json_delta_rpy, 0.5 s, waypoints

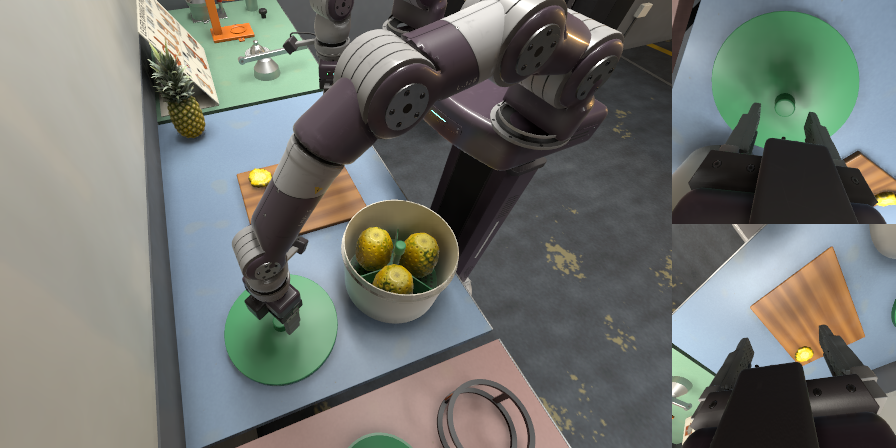R 278 -142 1028, 0 0 -100, 45 89 0, 92. L 547 214 863, 1 0 -100, 42 -91 0, 62. Base. Camera 552 494 1496, -25 -55 -80, -91 41 0

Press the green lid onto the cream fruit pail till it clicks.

{"right": {"position": {"x": 0.3, "y": 0.1, "z": -0.1}}, "left": {"position": {"x": 1.4, "y": -0.1, "z": -35.8}, "rotation": {"roll": 0.0, "pitch": -0.1, "yaw": 0.0}}}
